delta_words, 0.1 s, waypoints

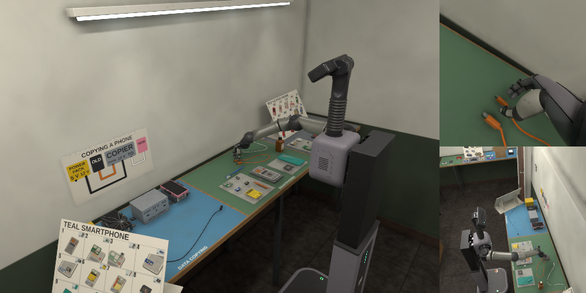R 63 892 1642, -14 99 -6, -41 0 91, 24, tips 13 21 105, 20 58 105, 5 58 105, -8 34 56. Base. Camera 917, -2 44 90, 100 5 0

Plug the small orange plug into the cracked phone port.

R left 1 down 14 tipaway 0 close 1t500500500i500500500m500500500r500499499 B500500500
